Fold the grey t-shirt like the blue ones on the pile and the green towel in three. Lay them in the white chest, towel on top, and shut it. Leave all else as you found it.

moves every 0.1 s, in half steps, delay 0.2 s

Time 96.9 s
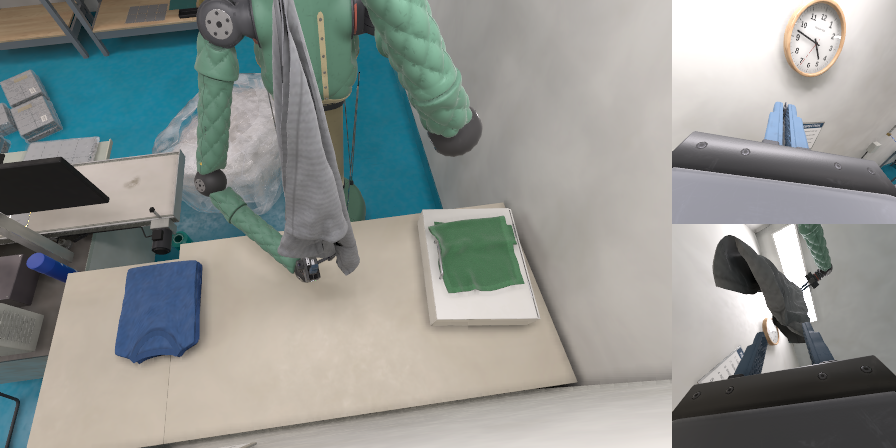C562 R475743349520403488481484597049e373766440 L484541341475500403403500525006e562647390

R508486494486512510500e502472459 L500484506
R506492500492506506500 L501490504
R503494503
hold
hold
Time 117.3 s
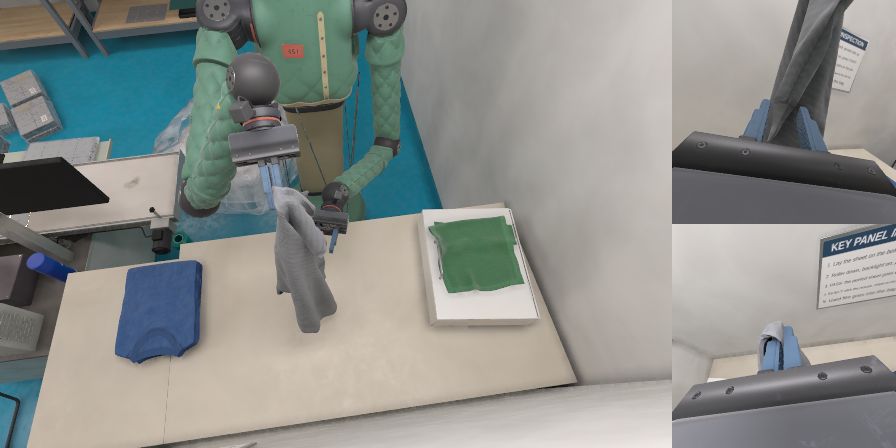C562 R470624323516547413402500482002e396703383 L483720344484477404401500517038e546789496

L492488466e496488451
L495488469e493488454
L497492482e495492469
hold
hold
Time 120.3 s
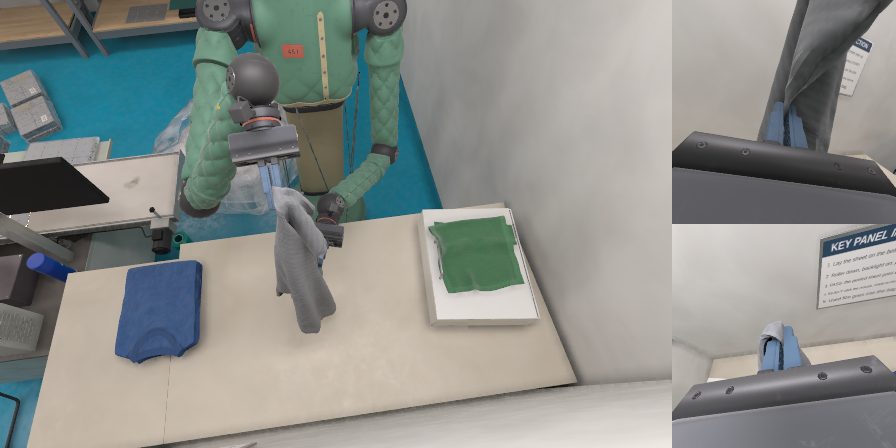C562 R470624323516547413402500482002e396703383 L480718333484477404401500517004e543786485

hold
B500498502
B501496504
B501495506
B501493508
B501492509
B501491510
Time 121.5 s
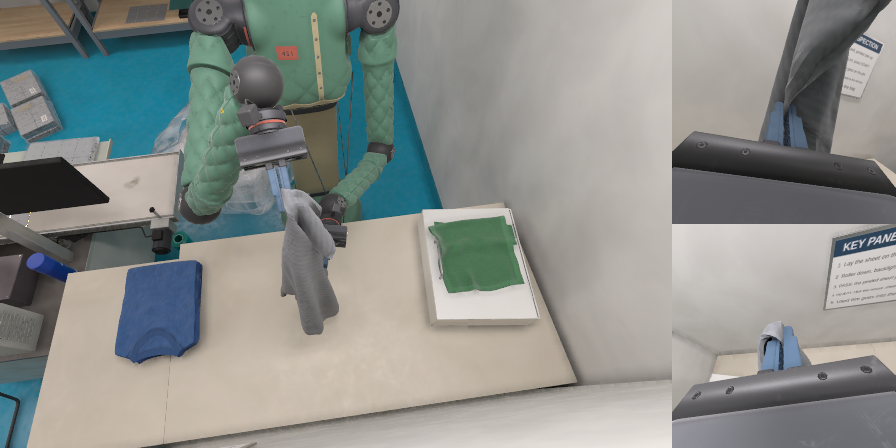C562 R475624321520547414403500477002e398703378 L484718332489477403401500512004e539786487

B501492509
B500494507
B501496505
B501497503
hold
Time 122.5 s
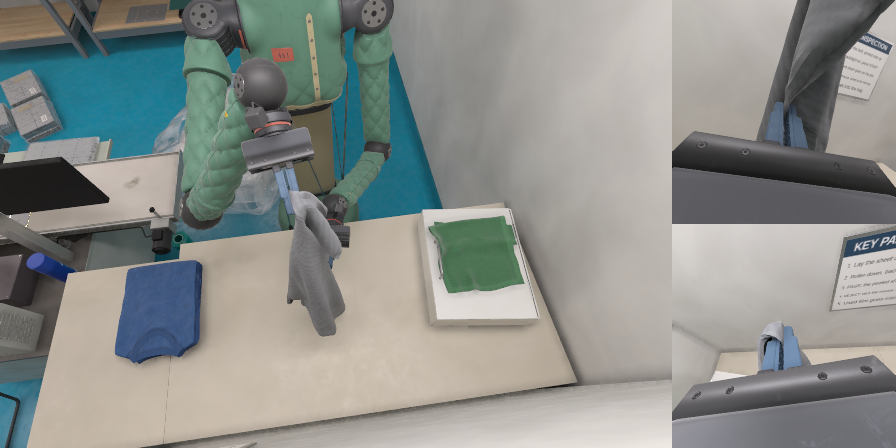C562 R478624320524547415404500473002e399703373 L487718331493477403400500508004e536786489

B500498502
B500498502
B500497503
B501497504
B501497504
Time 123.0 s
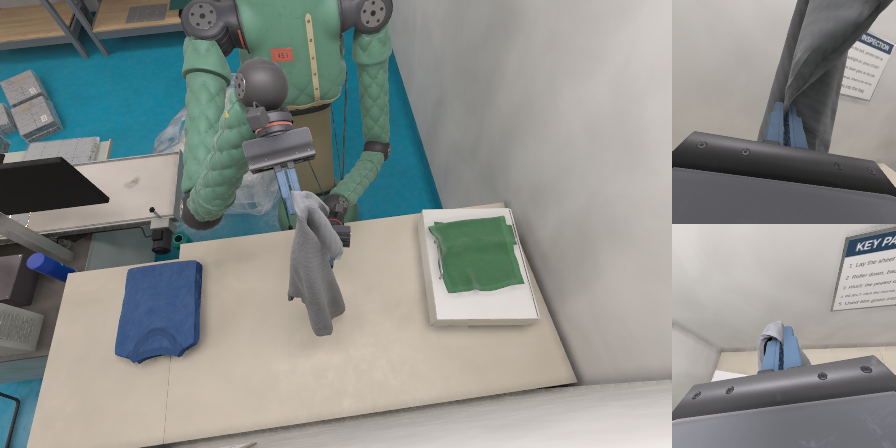C562 R479624320524547415404500472002e400703373 L488718331493477403400500507004e535786489

B500496504
B500496504
B501496504
B501496505
B500496505
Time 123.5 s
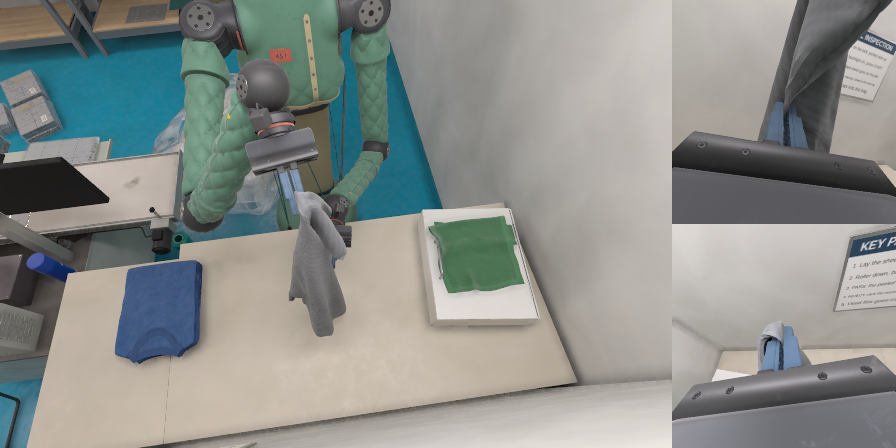C562 R480624320526547416404500471002e400703371 L489718331495477403400500506004e534786490

B500495505
B501495506
B501495506
B501495505
B501495506
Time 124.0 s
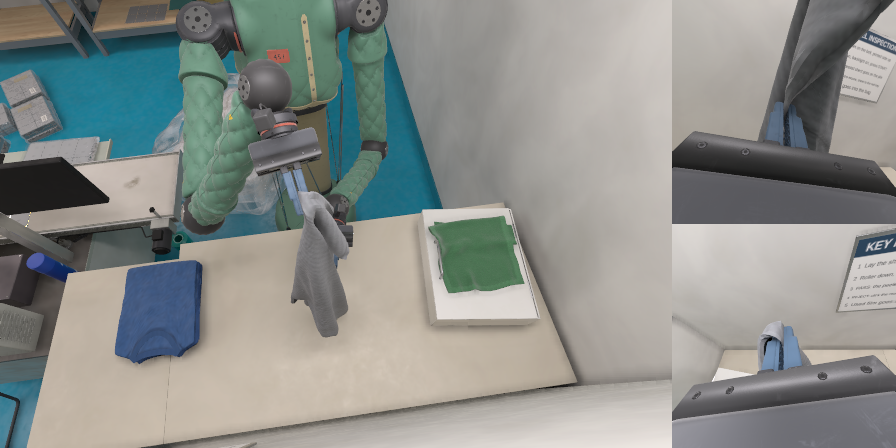C562 R482624320527547416405500469002e401703369 L491718331497477403400500503004e533786491

B501495506
B501494506
B500494506
B500495506
B501495506
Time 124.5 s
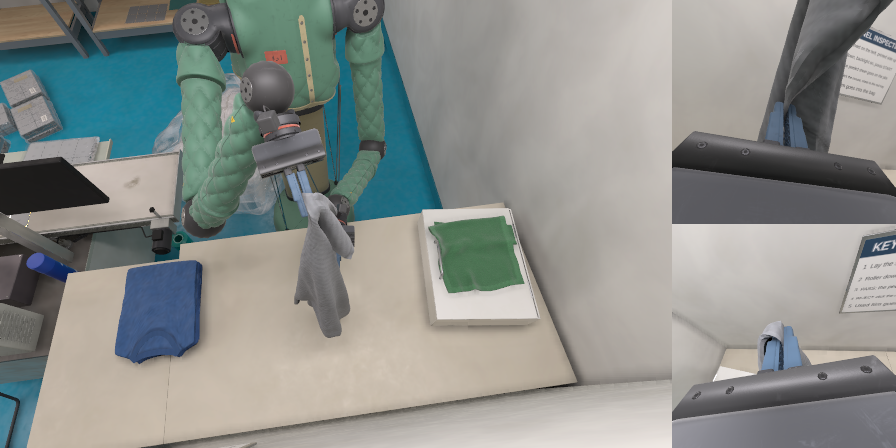C562 R484624319529547417406500467002e402703367 L492718331499477403400500501004e531786491

B501495506
B501495506
B501495506
B500495506
B500495505
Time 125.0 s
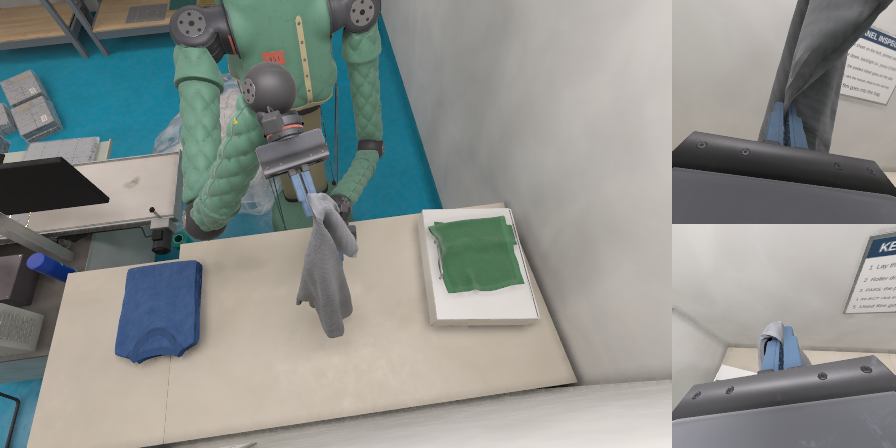C562 R486624319531547417406500465002e403703365 L494718331501477403400500499004e529786492

B501495505
B501495505
B500496505
B500496505
B501496504
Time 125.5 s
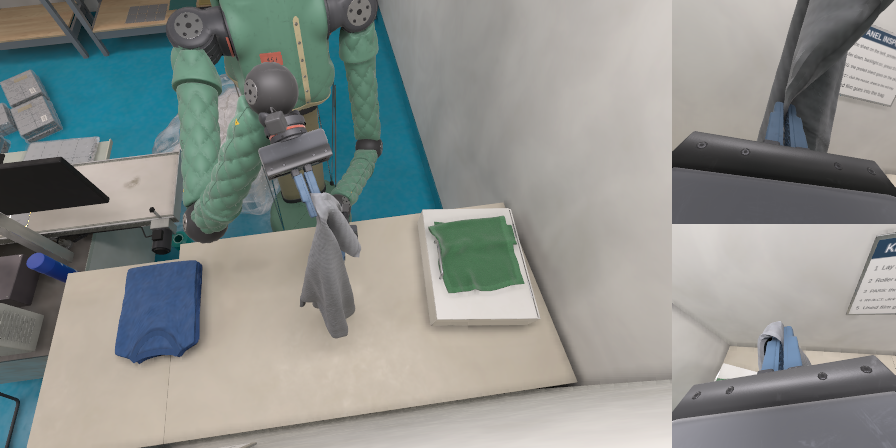C562 R488624319533547418407500463002e404703363 L496718331503477403400500497004e527786493

B501497504
B500497504
B500497503
B501497503
B501498503
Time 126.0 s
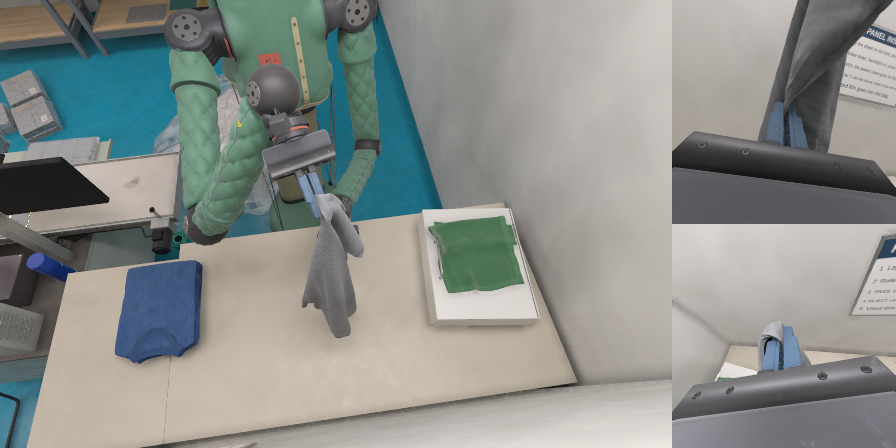C562 R490624319534547419408500461002e405703362 L497718331505477403400500495004e526786493

B500498502
B500498502
hold
hold
B500499501
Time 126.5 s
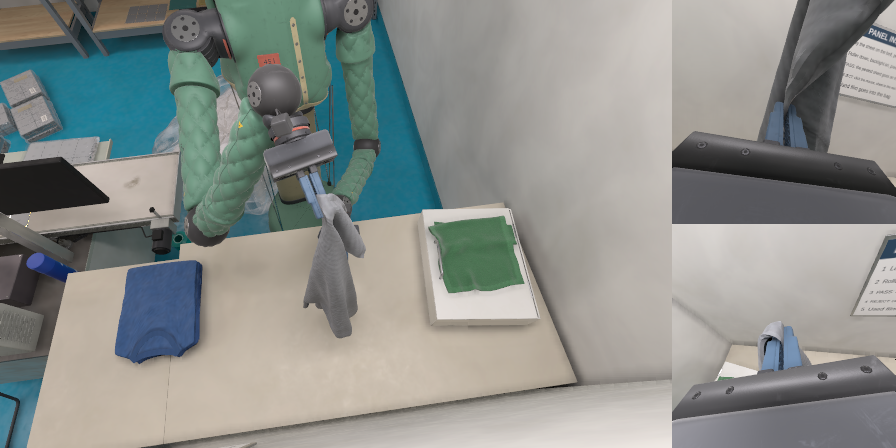C562 R490624318535547419408500460002e405703361 L498718330506477403400500494004e525786493

hold
B501495506
B502489513
B502488514
B501493507
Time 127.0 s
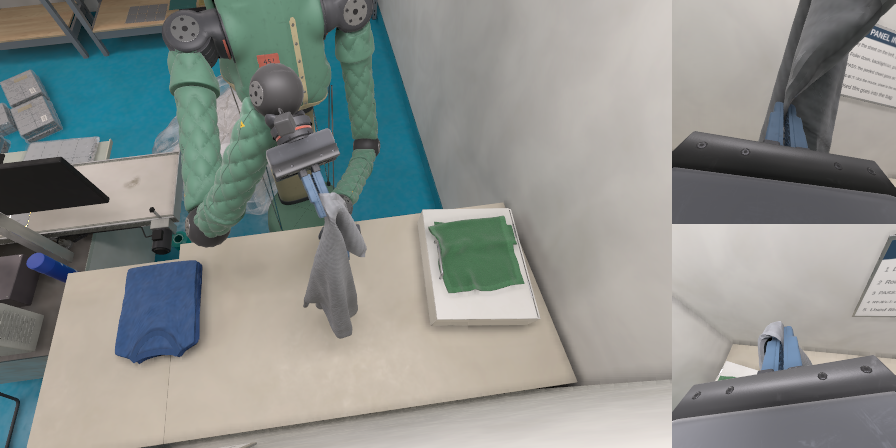C562 R492624319536547419409500459002e405703360 L499718331507477403400499493004e524786493

hold
hold
hold
hold
hold
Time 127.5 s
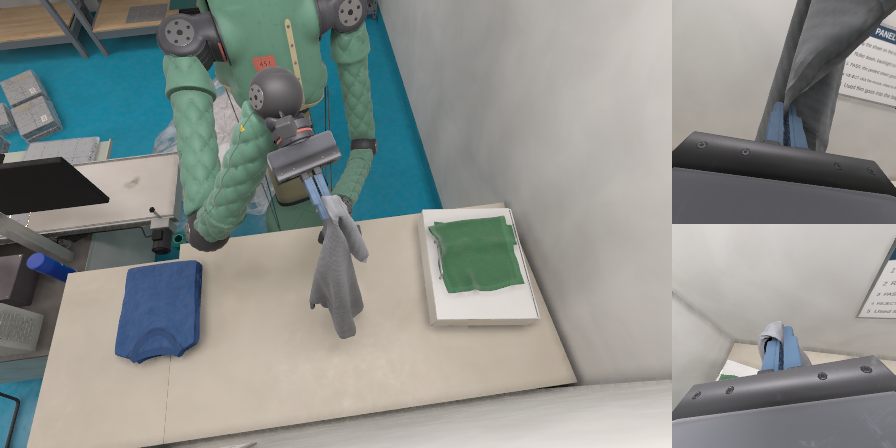C562 R493624318538547420410500457002e407703357 L500718330509477403400500491004e522786494

hold
hold
hold
hold
R503496505
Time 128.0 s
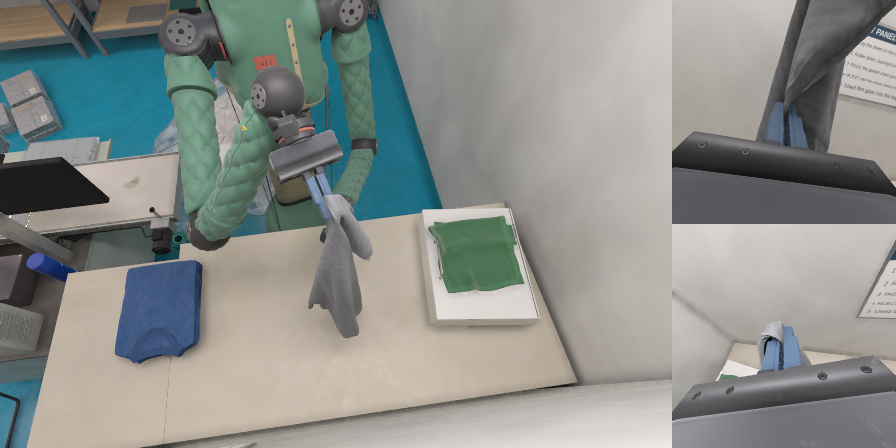C562 R493624318538547420410500457002e407703357 L500718330509477403400500491004e522786494

hold
R505500497502500499500 L503490511504502501500
R506502487507500498500 L506480523508504500500
R512506474513498498500 L508470534515504500500
R517508465518498495500 L511462545520506502500
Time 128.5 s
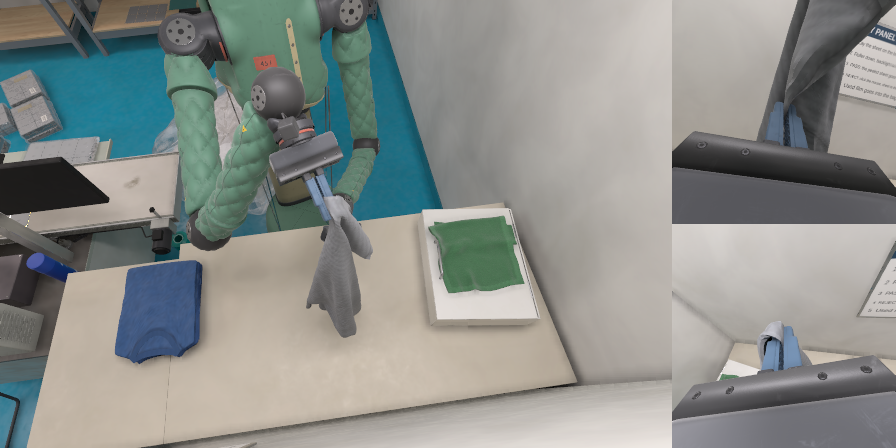C562 R494624317538548421410501457002e407703357 L500716332508479403400499492004e524786494

R519510460520500496500 L513456554524508503500
R517510457520500496500 L512454558525510501500
R515510459519498493500 L510456555525510501500
R513510458519498493500 L508456555525508501500e583454473
R513510458520500496500 L506454554525508501500e574452470
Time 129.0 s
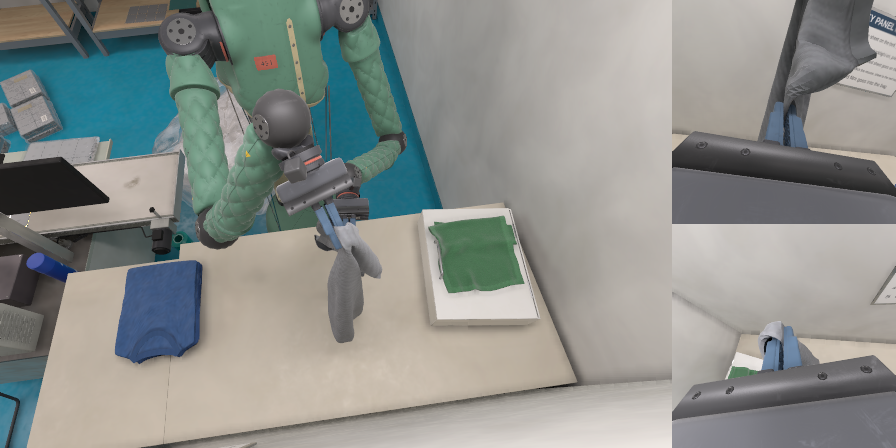C562 R498628305540560431410512458002e413702358 L503707345501499400400499499004e551778492

R513510458520500496500 L506454554522508503500e566454470
R514512462521498494500 L507452552522508503500e559452464
R515514465521498492500 L506450548525508501500e553450456
R520518475521498492500 L504444541524508503500
R522524482522498490500 L504438535524508505500
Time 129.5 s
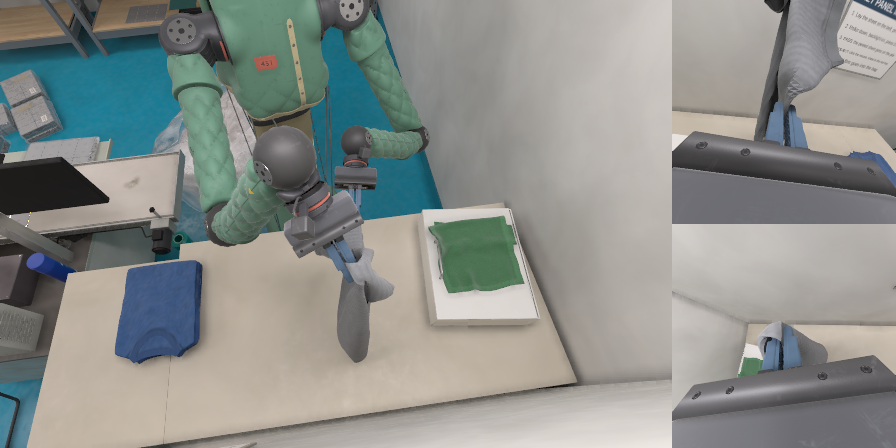C562 R503632293544571445412525460002e420699358 L506695359493522403400496506004e570766486

R523526486522498488500 L504434528524508505500
R524526491522498488500 L503434524523508507500
R526526491522498488500 L503432524523508507500
R525526493522496488500 L503432526524506505500
R525526493522496488500 L503432526524506505500
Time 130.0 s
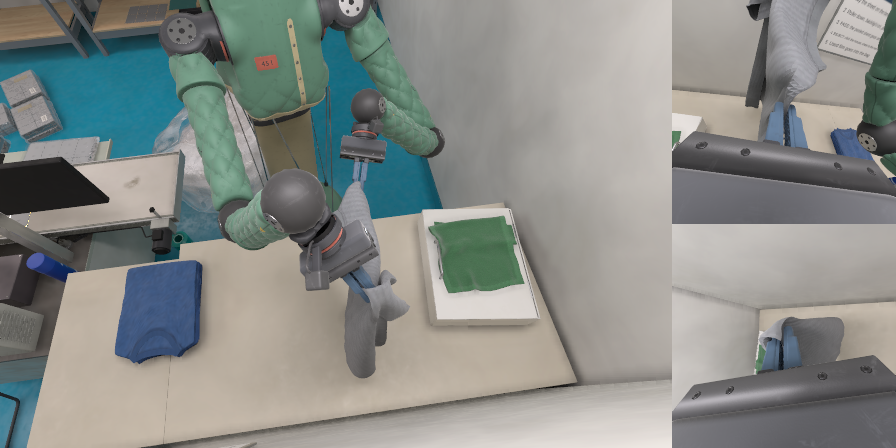C562 R511640288552577463415541466002e428699361 L508678367485542411401488512004e579752469

R526526491522498488500 L503430526524508505500e517430436
R524526491522498488500 L503432526523508507500e546410453
R525526493522498488500 L503432526523506507500e568390469
R523522494520498489500 L503438524521506506500e570394484
R516516496516498490500 L502450521515506505500e555414498
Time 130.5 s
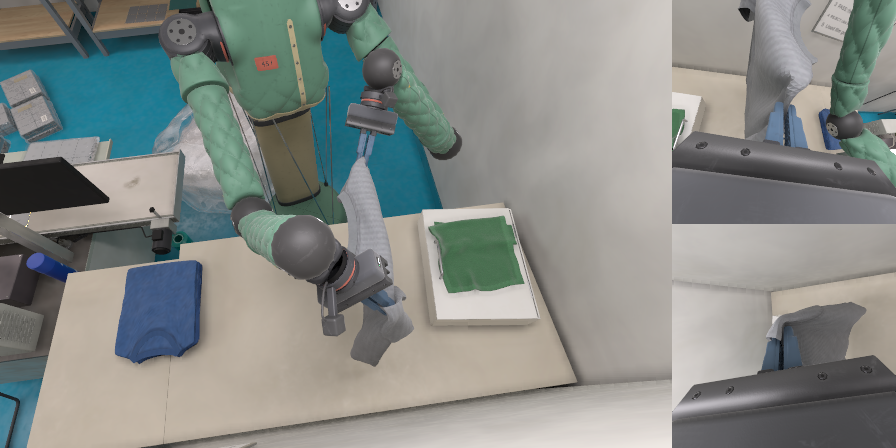C562 R519649285561577482422556474002e436700364 L510661374477559423403480514004e586731451

R507508498508498494500 L498468514510504503500e532452504
R500500500503500497500 Le513484504
hold
hold
R496496501500500500500
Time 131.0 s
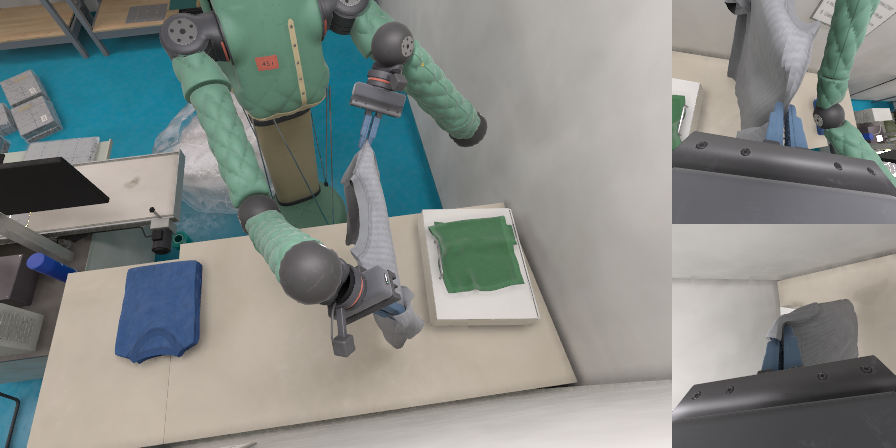C562 R523652284566575490425563479002e440700366 L511652377472566430404476515004e598710448

hold
hold
L495496503
L493496502
R495496503
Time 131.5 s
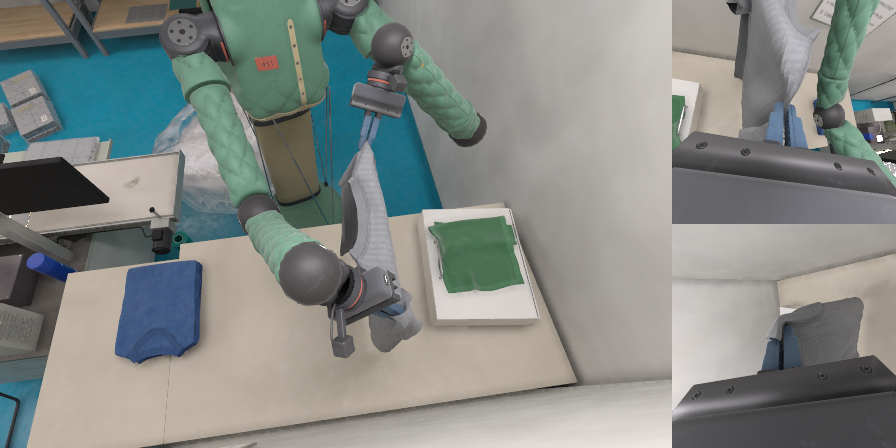C562 R523652284565575490425563479002e440700366 L511652377472566430404476515004e598710448

hold
hold
hold
hold
hold
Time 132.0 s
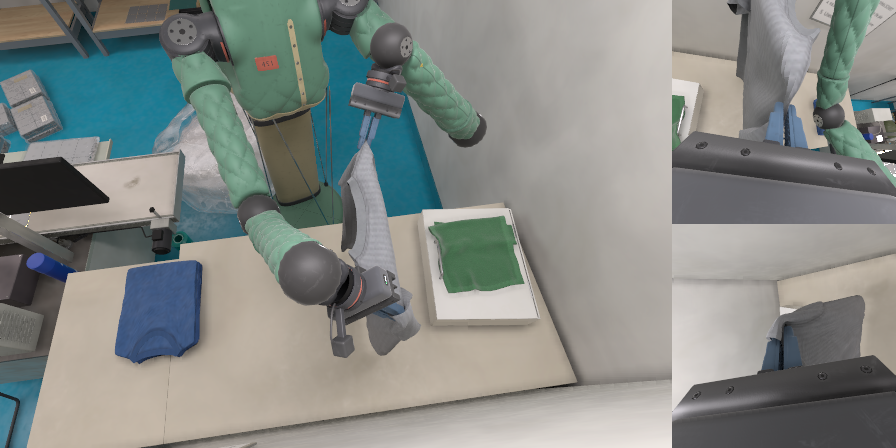C562 R523652284565575490425563479002e440700366 L510652377472566430404476515004e598710448

hold
hold
hold
hold
hold
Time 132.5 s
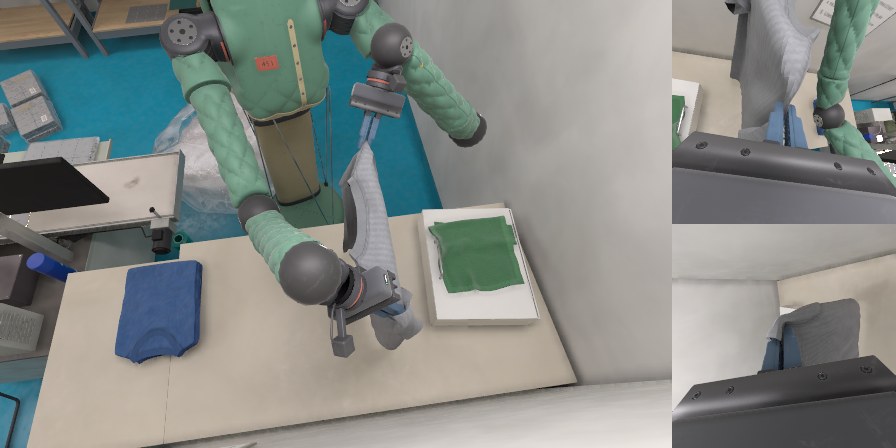C562 R523652284565575490425563479002e440700366 L510652377472566430404476515004e598710448

hold
hold
hold
hold
hold
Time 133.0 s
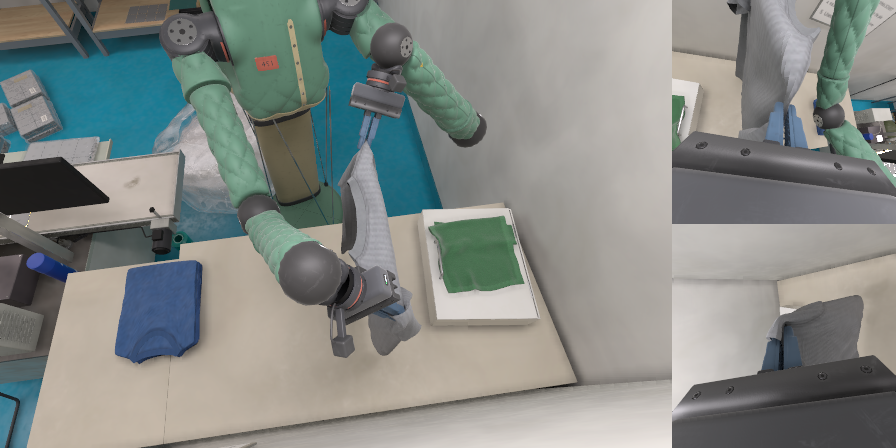C562 R523652284565575490425563479002e440700366 L510652377472566430404476515004e598710448

hold
hold
hold
hold
hold
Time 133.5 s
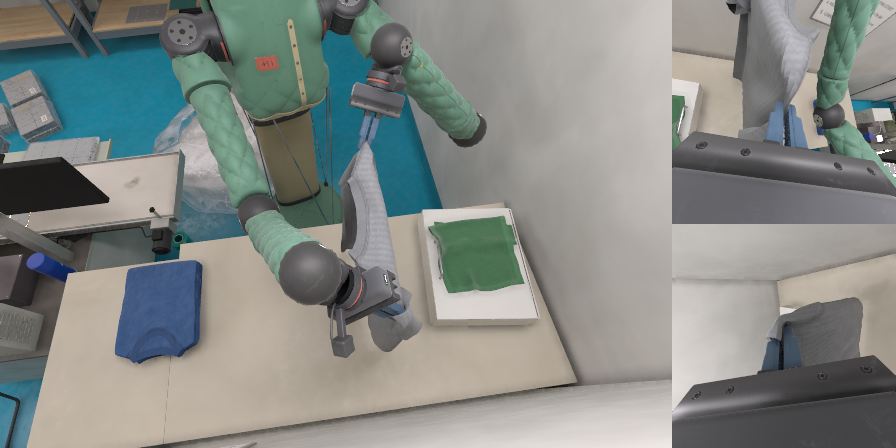C562 R523652284565575490425563479002e440700366 L510652377472566430404476515004e598710448

hold
hold
hold
hold
hold
hold
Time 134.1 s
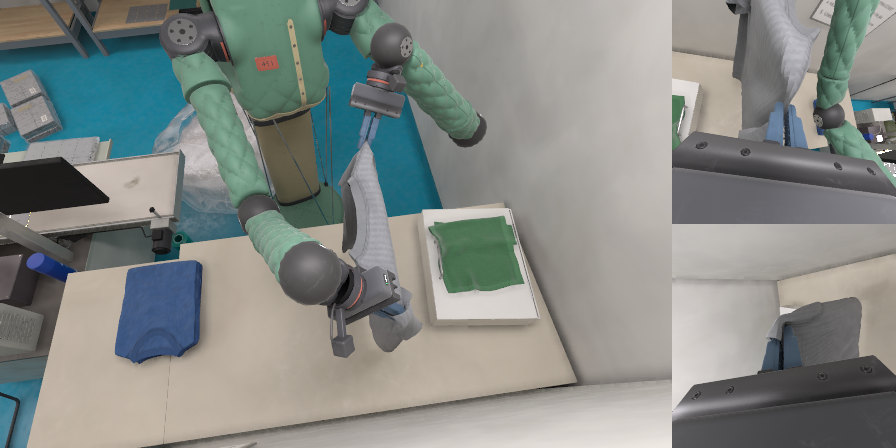C562 R523652284565575490425563479002e440700366 L510652377472566430404476515004e598710448

hold
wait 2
R497496503 L497496503
R507500504502500501500 L506500506502500501500e525492527
R520506508 L519506512504500499500e548478548
R533512514503500503500 L533512521505498497500e544488553
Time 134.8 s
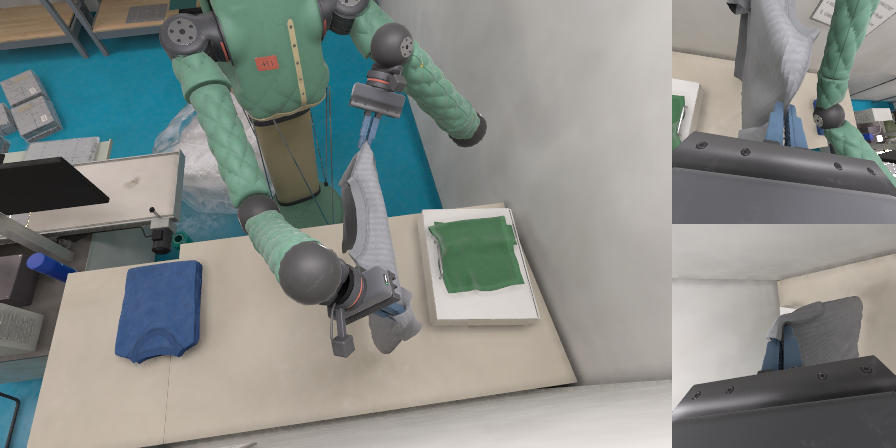C562 R523652284565575490425563479002e440700366 L511652377472566431404476515004e598710448

R541514517505500504500 L542516526507498498500
R545516516505502504500 L545516524509498499500
R543516515503502503500 L543516524509498499500
R540516514503500503500 L539516522507498498500
R540518514505500504500 L541516523507498498500
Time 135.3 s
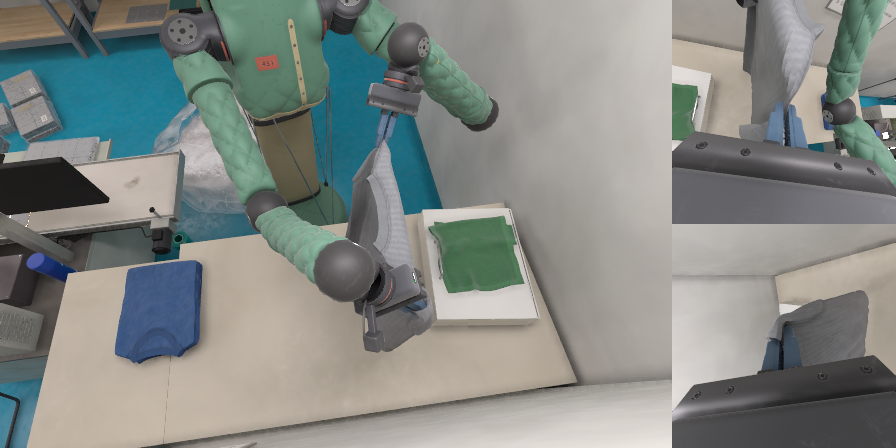C562 R534657288563578493423561482002e445699368 L522657382475571435404476512004e609707461

R543516515505502504500 L543518524507498498500e536490567
R543516515505502504500 L545518524507498496500e547472577
R545514518503500503500 L544516526509498499500e538480572
R543516517503500503500e513474498 L542514526509498499500
R532512512504502501500e499474489 L534512519507498498500
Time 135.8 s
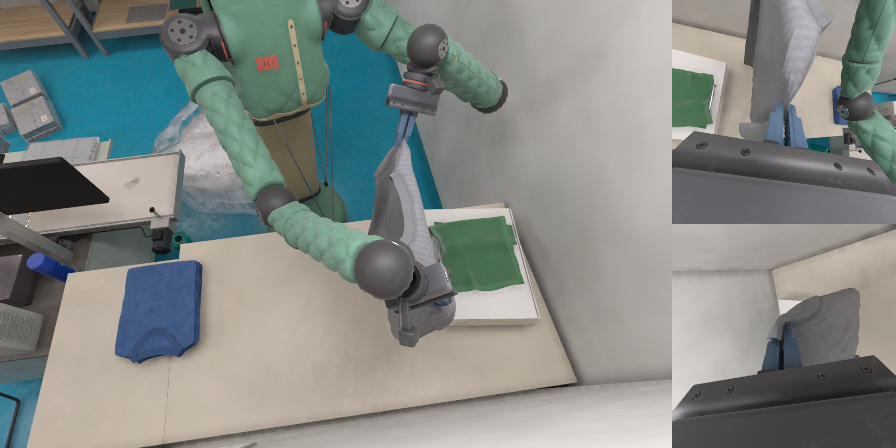C562 R547663291559580497420558485002e452698371 L535663388478576439403478508004e619704478

R518510503504502501500e502474492 L521508513
R506504502 L506502506
L499498504
hold
hold
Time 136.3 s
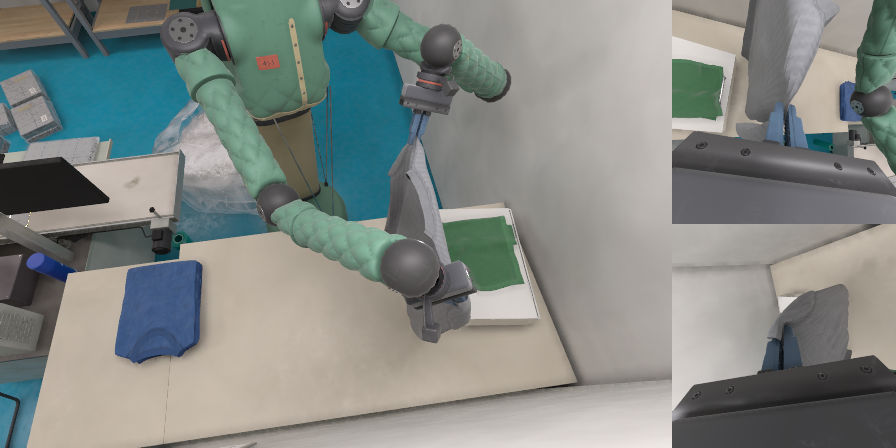C562 R554667294557582498419557487002e453695371 L543666392479579442403478506004e623703489

hold
hold
R498496501
hold
hold
